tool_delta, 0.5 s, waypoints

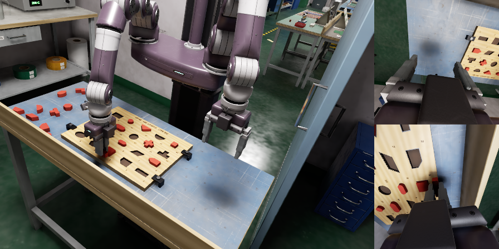R -206 617 703, -1 100 1, -51 1 -86, 13. L 166 447 586, 0 100 -1, -84 0 55, 94. Base. Camera 682, 8 55 83, 99 -15 0

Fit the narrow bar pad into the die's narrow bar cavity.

R623471502499498503487 L500500500 B500500500
